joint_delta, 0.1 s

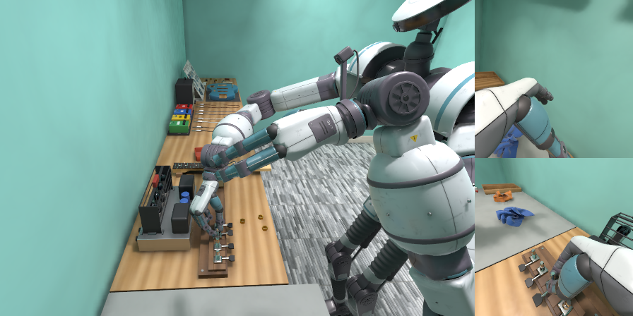R joints 79 35 -81 94 71 -48 36, 686 36 64, -31 29 -90, 86 50 -14, 1, tips 22 40 153, 24 69 155, 9 56 78. L joints 51 40 2 133 36 -94 90, 660 297 506, 60 -57 -56, -71 -70 -5, 119, tips 21 14 152, 30 -130 154, 6 -130 154. Torso joints 523. Base. Camera 764 724 738, -18 -85 -49, -98 19 3

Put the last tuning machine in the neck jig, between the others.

R479516511511500543484499t500509497i502491497m500500500 B500500500
